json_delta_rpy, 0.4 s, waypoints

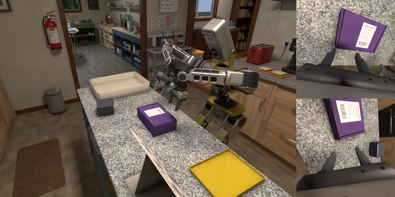R 445 -156 984, 56 13 -82, 83 -2 56, 60. L 497 96 1009, 7 -25 -97, -2 -97 25, 60. Base. Camera 1037 826 1529, -41 -78 -47, -89 46 -1

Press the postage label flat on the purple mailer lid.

{"right": {"position": {"x": 0.2, "y": 0.0, "z": -0.1}}, "left": {"position": {"x": -4.1, "y": 27.2, "z": 8.3}, "rotation": {"roll": 0.2, "pitch": 0.2, "yaw": 0.0}}, "base": {"forward": 0.1, "left": 0.0, "turn_left": 0.0}}
